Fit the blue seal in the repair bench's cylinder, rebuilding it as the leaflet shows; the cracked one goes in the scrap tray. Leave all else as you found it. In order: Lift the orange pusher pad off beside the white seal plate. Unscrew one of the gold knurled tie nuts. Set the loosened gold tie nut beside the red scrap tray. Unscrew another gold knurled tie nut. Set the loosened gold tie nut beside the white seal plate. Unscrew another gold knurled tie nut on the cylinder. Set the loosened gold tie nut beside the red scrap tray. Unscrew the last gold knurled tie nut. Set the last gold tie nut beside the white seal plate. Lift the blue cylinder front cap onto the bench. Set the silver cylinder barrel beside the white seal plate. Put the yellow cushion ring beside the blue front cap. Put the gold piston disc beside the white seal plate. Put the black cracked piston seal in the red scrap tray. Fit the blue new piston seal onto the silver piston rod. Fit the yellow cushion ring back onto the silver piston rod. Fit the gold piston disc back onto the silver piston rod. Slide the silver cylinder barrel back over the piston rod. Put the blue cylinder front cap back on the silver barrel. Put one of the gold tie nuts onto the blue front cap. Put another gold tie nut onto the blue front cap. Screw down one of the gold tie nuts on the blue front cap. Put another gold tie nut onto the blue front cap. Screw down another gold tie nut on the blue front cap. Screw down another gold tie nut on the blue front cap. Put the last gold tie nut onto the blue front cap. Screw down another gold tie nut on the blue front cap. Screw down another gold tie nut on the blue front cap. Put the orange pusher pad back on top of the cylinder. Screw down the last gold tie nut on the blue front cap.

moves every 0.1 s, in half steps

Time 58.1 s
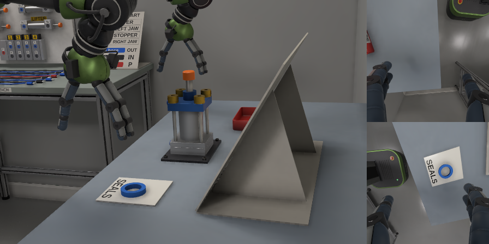C517 R452563459500600500588500453126t500425646i512574647m488574647e385480460 L494563604500600500412500547126t500575645i512426647m488426647e426489577

R496498500t500501500i500499500m500499500 L497498498t500499500i500501500m500501500
R498496496497506498500t500509500i500491500m500491500 L503496492500496496500t500491500i500509500m500509500
R503494492493514496500t500512500i500488500m500488500 L513494480502488489500t500488500i500512500m500512500
R508492488490524494500t500511499i500489499m500489499 L524494463505480482500t500489500i500511500m500511500
R513490484485532490500t500510499i500490499m500490499 L532494450507474474500t500489500i500511500m500511500
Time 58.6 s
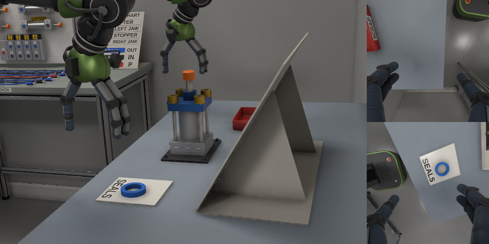C517 R453562458502600496584496445105t500438646i512560647m488560647e384482460 L497562601506600502409505540107t500562646i512439647m488439647e426490576

R514488483483538489500t500511500i500489500m500489500 L538492441507468471500t500489500i500511500m500511500
R512486481483540489500t500512500i500488500m500488500 L537490438505464470500t500489500i500511500m500511500
R509484482483542489500t500512500i500488500m500488500 L535486435503462469500t500489500i500511500m500511500
R508482484486544489500t500512500i500488500m500488500 L531484434502462471500t500489500i500511500m500511500
R504482486488544490500t500512500i500488500m500488500 L524484432500462471500t500489500i500511500m500511500
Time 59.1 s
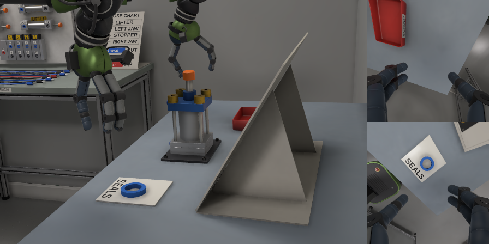C517 R457559454506598482563482424070t500456645i512543647m488543647e380486460 L506560587526596510404524516072t500545646i512456647m488456647e422493571

R502480489489544491500t500512500i500488500m500488500 L521480430498460473500t500489500i500511500m500511500
R499478490489546491500t500512500i500488500m500488500 L514480430496458476500t500489500i500512500m500512500
R497476493492546490500t500512500i500488500m500488500 L509478427494458477500t500488500i500512500m500512500
R494476494494546491500t500506499i500496499m500496499 L502478427491458480500t500488500i500512500m500512500
R492476497497546491500t500518495i500486497m500486497 L495478426490458482500t500488500i500512500m500512500
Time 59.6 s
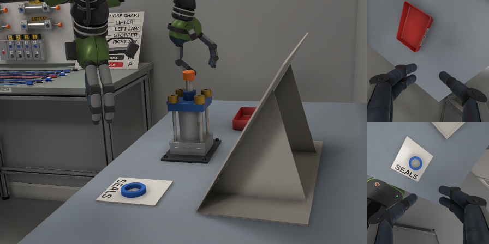C517 R457555452505596474533474409039t500472645i512528646m488528646e374490460 L509556573538591518410540486038t500528646i512473647m488473647e417496565

R491474499498546492500t500505499i500496499m500496499 L492476424489456484500t500489497i500509498m500509498
R489472502500546493500t500516495i500487497m500487497 L485476424487456487500t500496500i500504500m500504500
R488470504501546491500t500493503i500503502m500503502 L477476421486456489500t500491497i500507498m500507498
R484472506503546492500 L471476419484456492500t500481492i500515495m500515495
R483470508504546493500t500490503 L465476418483456496500t500495499i500504499m500504499
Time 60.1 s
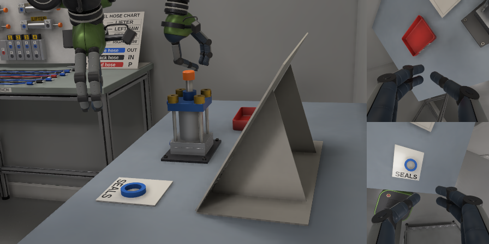C517 R455549453501596473499473404031t500475645i512523646m488523646e368494461 L506551556539589522424545454004t500509641i512488644m488488644e411499561

R482470510507546493500 L459474416482456498500t500508503i500495502m500495502
R481468514509546494500 L450474415482456503500
R479468518512546493500i500501500m500501500 L444474417481456504500
R480466520513546494500 L438474415478458508500
R479466522515544495500 L432474413478458512500
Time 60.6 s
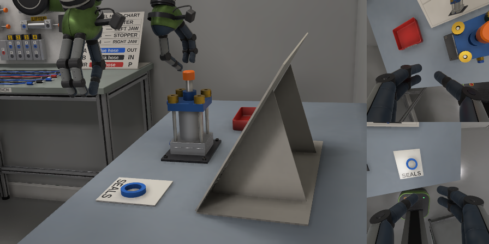C517 R451542456497598481465481408035t500473645i512525647m488525647e362498462 L495546538530593521442535426023t500521645i512480646m488480646e405502558

R479464525515544495500 L425472414479460515500
R478464526517542496500 L419470415476462518500
R479466525517538496500 L414468416477464521500
R483472520514530497500 L410468418478464524500
R487480513509520497500 L416468427480470523500
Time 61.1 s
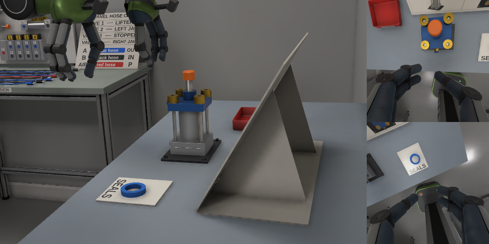C517 R448536462496600493441492420035t500473645i512525647m488525647e356501462 L477540520512599511462515409024t500521645i512480647m488480647e398504556

L426474441485476519500
R495496504503504499500 L449480460490484515500
R497498501 L472490480
hold
hold
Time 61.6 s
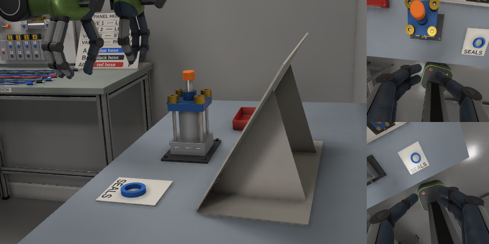C517 R447535462497600495438494422035t500473645i512525647m488525647e355501462 L469537513503600507470507405024t500521645i512480647m488480647e395505555

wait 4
R496498500 L496498500
hold
R496498500 L496498500
L496498500
hold
hold
hold
B501501501
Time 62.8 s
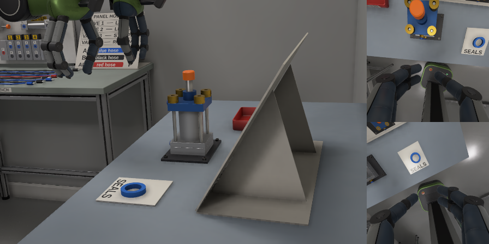C517 R447535462496600495438494421035t500473645i512525647m488525647e355501462 L469537513502600507469507405024t500521645i512480647m488480647e395505555

B505507505
B512518512
B521530519
B528539526
B532546531
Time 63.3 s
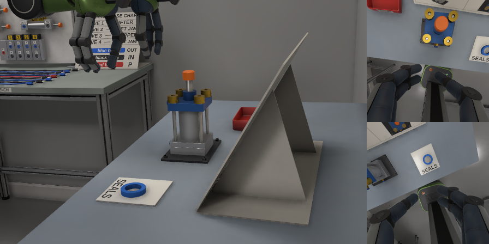C517 R461534474497600495443494418035t500473645i512525647m488525647e371501470 L480537526503600507474508404024t500521645i512480647m488480647e406505565

B534551533
B535552533
B533548532
B528541528
B522532522
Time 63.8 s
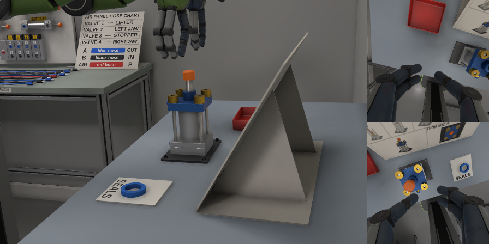C517 R495535507497600494452493412035t500473645i512525647m488525647e403501491 L507538561501600506486507401024t500521645i512480647m488480647e426505589

B515522515
B507510507
hold
hold
hold
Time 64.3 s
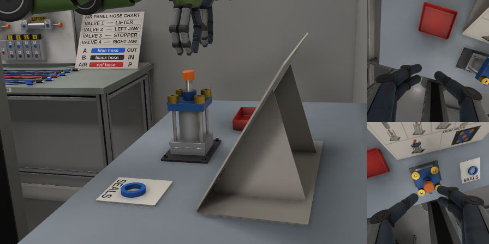C517 R500535514497600494455493411035t500473645i512525647m488525647e410501496 L512537568501600507489507401024t500521645i512480647m488480647e431505595

hold
hold
hold
hold
hold
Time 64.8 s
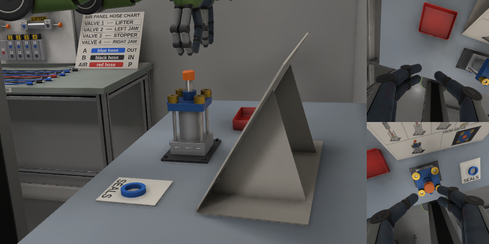C517 R501535514497600494455493411035t500473645i512525647m488525647e410501496 L512538568501600507489507401024t500521645i512480647m488480647e431505595

hold
hold
hold
hold
R497510501 L497518498500492500500
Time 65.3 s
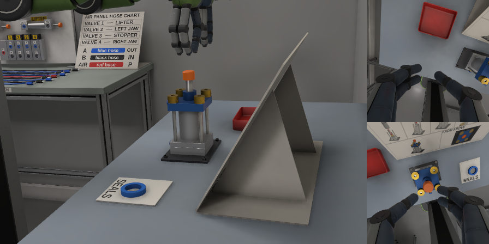C517 R500535513498600494455494411035t500473645i512525647m488525647e410501496 L512537568501600507488507401024t500521645i512480647m488480647e431505595

R494522498 L494538494500482500500
R491530496499500502500 L489560488500472500500
R491528496 L487570487500466500500
R493518496 L487568487500466500500
R496510500500498500500 L489556491500472500500
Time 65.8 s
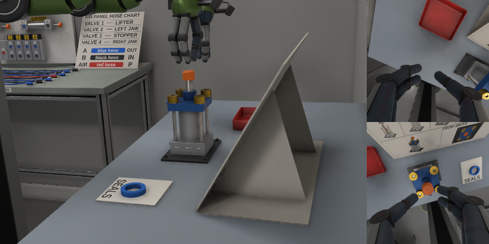C517 R499540513497600494455493411035t500473645i512525647m488525647e409502496 L510549566499600507507507401024t500521645i512480647m488480647e426506595

R498502499 L494536494
L497516498499492497500
hold
hold
L496498500500500500500
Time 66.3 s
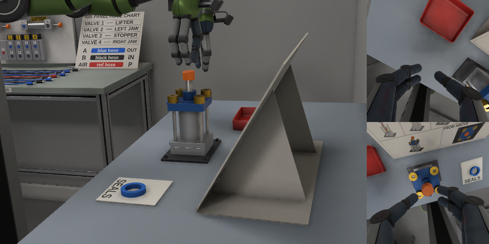C517 R499540513497600494456493411035t500473645i512525647m488525647e409502496 L510553565499600507515507401024t500521645i512480647m488480647e423507595

hold
R496508500
R497522501
R497532501
R497532501
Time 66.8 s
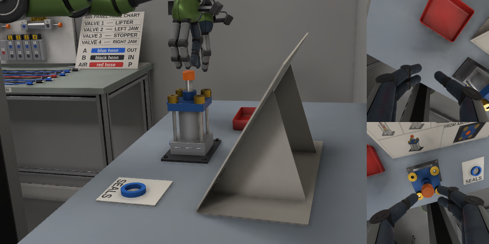C517 R499543513497600494456493411035t500473645i512525647m488525647e408502496 L510553565499600507515507401024t500521645i512480647m488480647e423507595

R496528500
R496526500
R497520501
hold
hold
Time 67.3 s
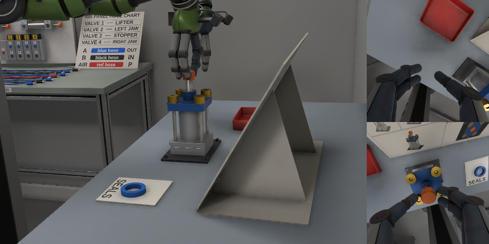C517 R499549513497600494456493411035t500473645i512525647m488525647e407502496 L510553565499600507515507401024t500521645i512480647m488480647e423507595

hold
Rt500508500i500494500m500494500
Rt500510500
Rt500505500i500494500m500494500
Rt500504500i500494500m500494500
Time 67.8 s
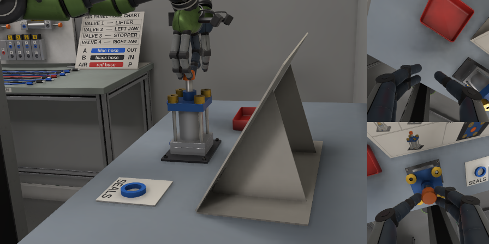C517 R499549513497600494456493411022t500480646i512520647m488520647e407502496 L510553565499600507515507401024t500521645i512480647m488480647e423507595

Rt500507497i500495498m500495498
Rt500521491i500485494m500485494
Rt500531482i500476489m500477489
Rt500531483i500476489m500476489
Rt500531482i500474488m500474488
Rt500532481i500472487m500473487
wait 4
R498494499
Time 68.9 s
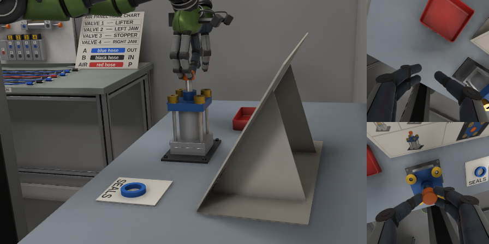C517 R499549513497600493456493411017t500484644i512518646m488518646e407502496 L510553565499600507515507401024t500521645i512480647m488480647e423507595

R498486499
R498472499
R497458498
R496454500
R496456500
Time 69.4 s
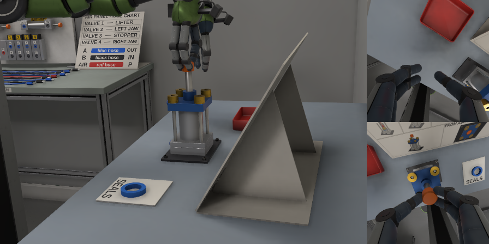C517 R499544513497600494456493411017t500484644i512518646m488518646e408502496 L510553565499600507515507401024t500521645i512480647m488480647e423507595

R497462501
R498466499
R498474499
hold
hold
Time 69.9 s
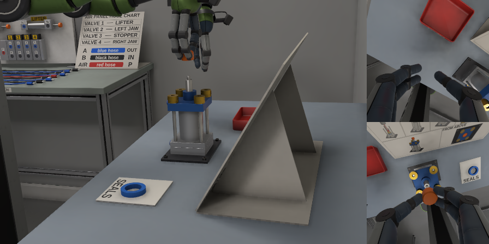C517 R499537513497600494456493411017t500484644i512518646m488518646e409502496 L510553565499600507515507401024t500521645i512480647m488480647e423507595

R497502501
R497502501
hold
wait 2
R488512478t500531482i500472486m500472486 L498486477500498500500
R476526456 L498476451498494499500
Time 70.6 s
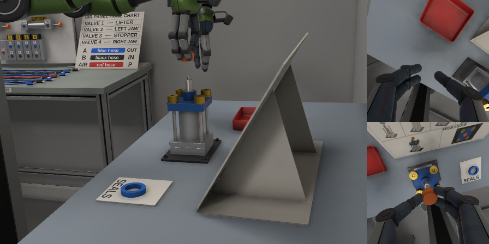C517 R499538513497600494456493411017t500484644i512518646m488518646e409502495 L510553564499600507515507401024t500521645i512480647m488480647e423507595

R463544428 L497478412497492498500
R455554411 L494492384494488498500
R449562398 L494504365494486498500
R448566395 L495508359494484498500
R450574401 L495508359494486498500
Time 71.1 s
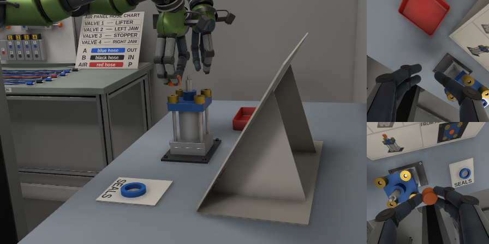C517 R490550495497600494456493411016t500484644i512518646m488518646e399505491 L509552541499600504523504403024t500521645i512480647m488480647e426506590

R453584410 L496508366492486497500
R461598427 L495508385494488498500
R471610446 L496506410494490498500
R479618465 L497502446
R489618481
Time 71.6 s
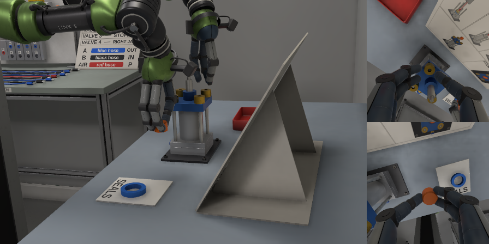C517 R483571479497600494456493411016t500484644i512518646m488518646e393506488 L509553518500600501531501405024t500521645i512480647m488480647e431503582

R493602493 L499498494
R496580500
R497548501
R499522502
hold
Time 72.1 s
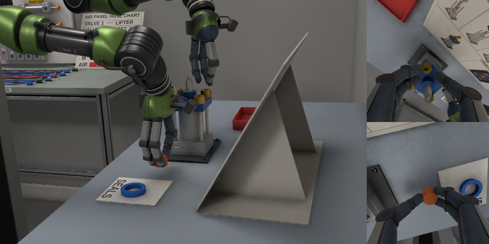C517 R482587478497600494456493411016t500484644i512518646m488518646e396506487 L509553517500600500532500405024t500521645i512480647m488480647e431503582

hold
Rt500531483i500471486
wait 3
R501498503 L498498503
hold
R501498503
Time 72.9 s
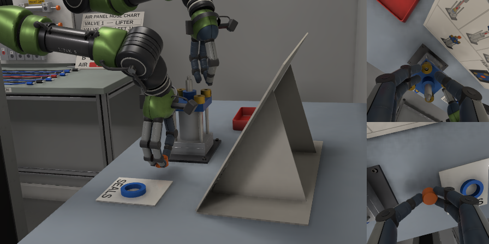C517 R483587479497600494456493411016t500484644i512518646m488518646e396506487 L509553517500600500532500405024t500521645i512480647m488480647e431503582

L499500502
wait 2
L499498502
R499506502499502502500 L499506502
R501520503497502505500 L497522501
R501528503496500507500 L497534501
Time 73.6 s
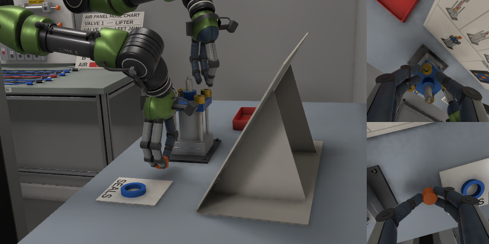C517 R483588479496600493455492411016t500484644i512518646m488518646e397506487 L509555517500600500532500405024t500521645i512480647m488480647e431503582

R501530503 L497538501
R499522502t500516493i500484494m500485494 L488528497
Rt500499500i500499500m500499500 L470516488
Rt500499500i500501500m500501500 L462504492
Rt500498500i500503500m500503500 L467498514
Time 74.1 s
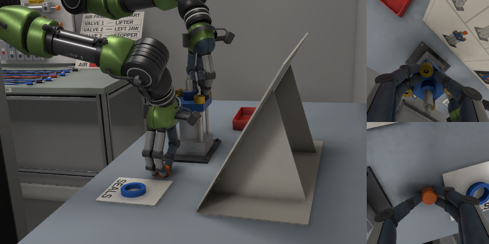C517 R483593479494599492456490411020t500481644i512519647m488519646e400505487 L506560516500600500532500405025t500521645i512478647m488480647e429504582

Rt500498500i500503500m500504500 L490498527
Rt500495500i500505500m500505500 L519498526
R500486500t500494501m500505500 L538500522
R500464500m500503500 L546500532
R498438492500496500500t500497501 L546500528
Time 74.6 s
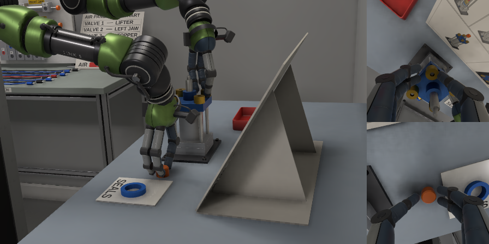C517 R483591478494599492456490411032t500475645i512525647m488525646e399505487 L509560520500600499531500405030t500526646i512480647m488480647e430504584

R494416480501490498500 L540500500t500494499
R488398466501482498500 L518498471t500493499
R484388454502478497500t500499500 L486496455t500498500
R484384447501474498500t500505500i500495500m500495500 L456498462
R484386444503474499500t500505500 L441498474t500501500
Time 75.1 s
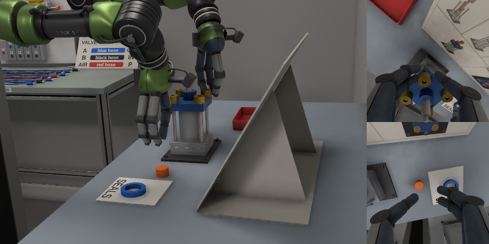C517 R481570472497600492467492406032t500475645i512524647m488524646e395506486 L511560517500600500531500405026t500520646i512480647m488476648e433503581

R485396450503476499500t500502500i500499500m500499500 L444498495m500505499
R488414459503480499500t500508497i500493498m500494498 L460498522
R491438473500486500500t500501500i500499500m500499500 L488498533i500505499m500501500
R495466485t500508497i500493498m500493498 L518498528i500502500
Rt500514495i500489497m500489497 L537500524i500501500
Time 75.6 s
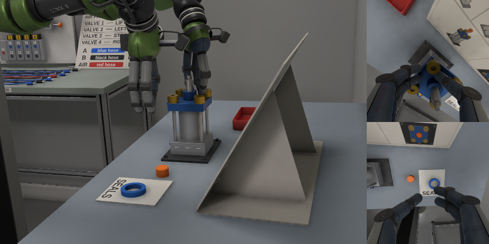C517 R479554464499600493479493402019t500482644i512519646m488519646e396505484 L505560519500600500531500405024t500521646i512480647m488480647e427505584

Rt500497502i500501501m500501501 L545500534
Rt500492503i500505502m500505502 L546500528
R501498503500500500500i500507502 L542500498t500494499
L519498470t500493499
L487496458t500497499
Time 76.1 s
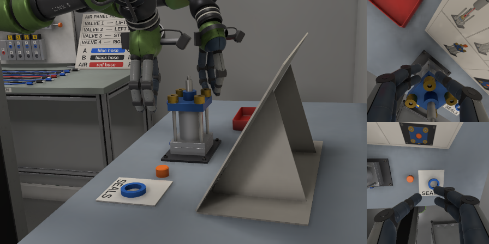C517 R479553463498600493480493402022t500480645i512519646m488519646e397505483 L514560520500600500531500405024t500521646i512480647m488480647e434503582

L456498465t500500499
R496498500 L440498475t500501500
L444498495
L460498522m500503499
L487498532
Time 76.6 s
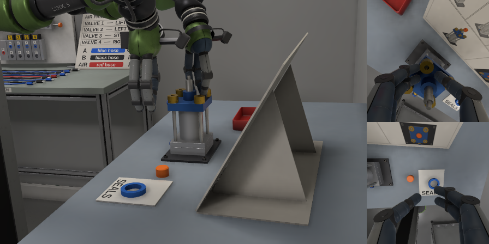C517 R479553463498600493479493402023t500479645i512520647m488519646e397505484 L504560516500600500531500405025t500521645i512479647m488480647e428505583

L519498526
L537500524
L545500534
L545500529
L542500498t500494499
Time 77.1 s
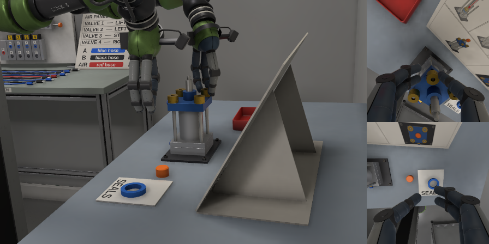C517 R479554463498600493479493402023t500479645i512520647m488519646e397505483 L511560522500600500531500405029t500526647i512480647m488480647e431504584

L519498470t500493498
L488496456t500497499
L454498464t500499500
L440498475t500501501
L443498496
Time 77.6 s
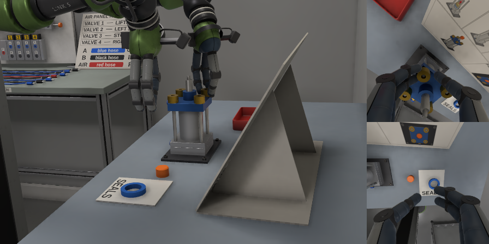C517 R479553464498600493480493402023t500479645i512520647m488519646e397505484 L509560516500600500531500405026t500520645i512479647m488478647e431503581

L460498522t500501500
L487498532
L519498526
L537500524
L545498534
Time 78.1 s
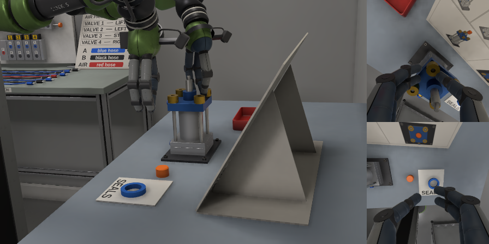C517 R479553463498600493479493402023t500479645i512520647m488519646e397505483 L506560519500600499531500405027t500524646i512480647m488480647e429504584

L546500528t500497499
L542500498t500493499
L519500470t500492499
L488496456t500497500
L454498464t500501500
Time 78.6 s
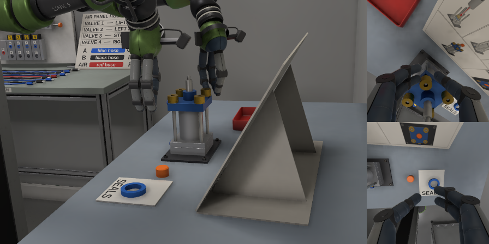C517 R479553463498600493480493402023t500479645i512520647m488519646e397505484 L514560519500600500531500405023t500520646i512480647m488480647e434502581

L440496475
L443498496
L460498522
L488498533
L519498526
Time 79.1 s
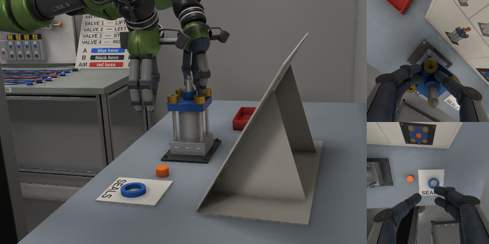C517 R479553463498600493479493402023t500479645i512520647m488519646e397505483 L504560518500600500531500405025t500521646i512480647m488480647e427505584

L537500524
L545500534t500499500
L545500526
L542500498t500493499
L519498470t500493498
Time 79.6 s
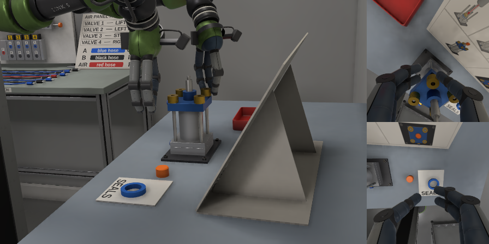C517 R479553463498600493479493402023t500479645i512520647m488519646e397505483 L512560522500600500531500405026t500523646i512480647m488480647e432503583

L487496458t500497499
L466498468t500500499
L466498490t500501500
L479498503
L490498508m500505499
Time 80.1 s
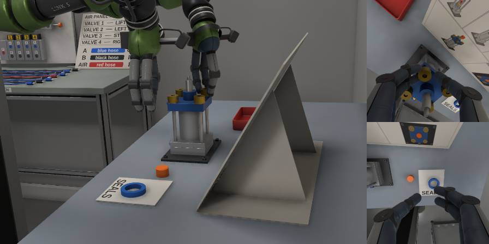C517 R479553463498600493480493402023t500479645i512520647m488519646e397505484 L509560517500600500531500405024t500521645i512480647m488479647e431503582

Lm500502500
hold
hold
hold
hold
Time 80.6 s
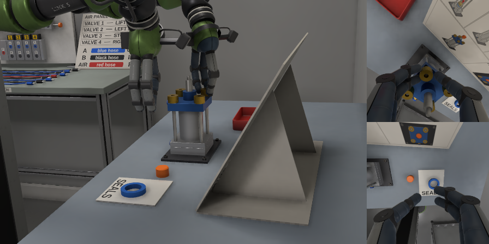C517 R479553463498600493479493402023t500479645i512520647m488519646e397505483 L509560517500600500531500405024t500521645i512480647m488480647e431504582

L494498501
L481498493m500499500
L465498487
L465498503
L476500523
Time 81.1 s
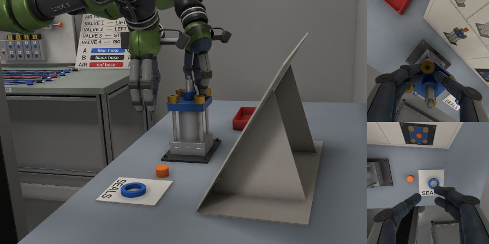C517 R479553463498600493479493402023t500479645i512520647m488519646e397505483 L504560517500600500531500405024t500521645i512479647m488480647e428504583

L506498528
L528500523
L542498527
L547500535
L545500515
